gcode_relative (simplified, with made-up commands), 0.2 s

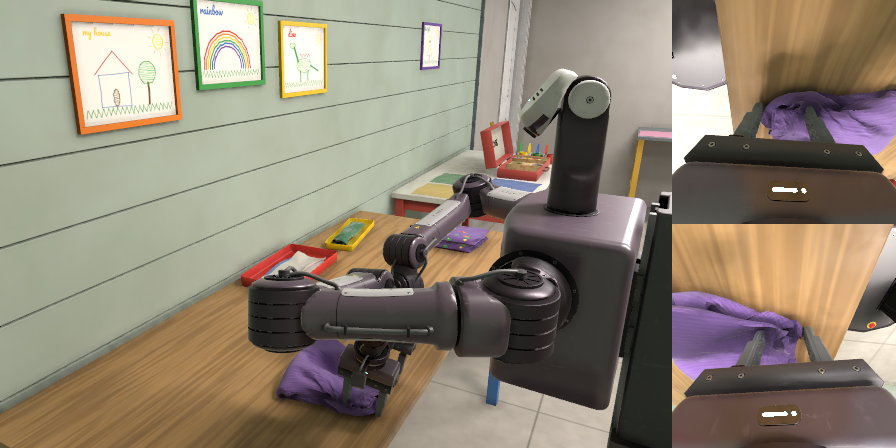R 403 -66 800, 14 18 -97, -98 -14 -16, 56. L 385 50 801, 18 -13 -97, 98 14 16, 60. Base. Camera -55 885 1486, 49 -81 -31, -85 -52 0

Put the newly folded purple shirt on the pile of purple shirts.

T1 G91 G1 X1.7 Y0.5 Z-1.1 A0.0 B-1.0 C0.0 S53.0
T2 G91 G1 X1.5 Y0.4 Z-0.1 A-0.1 B-1.0 C0.2 S57.1
